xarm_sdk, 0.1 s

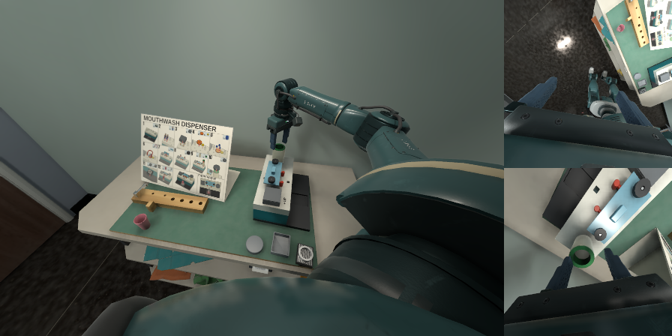R 511 -473 232, 0 0 -100, -8 100 0, 60. L 393 278 620, 0 0 -100, 0 -100 0, 110. Base. Head -35 42. Camera 98 -48 618, 61 -43 -67, -57 -82 0
right.set_servo_cartesian([510.9, -472.8, 232.1, 179.9, 0.1, -175.3])
right.set_gripper_position(462)
left.set_servo_cartesian([392.7, 278.0, 620.0, -180.0, 0.0, 0.0])
left.set_gripper_position(850)
base.move(0.0, 0.0, 0.0)
head.move(-35.0, 42.0)

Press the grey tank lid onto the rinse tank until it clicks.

right.set_servo_cartesian([481.3, -434.9, 237.1, 179.9, 0.1, -166.8])
left.set_servo_cartesian([392.4, 278.0, 620.1, -180.0, -0.1, 0.0])
base.move(0.1, 0.1, 0.0)
head.move(-34.9, 42.0)
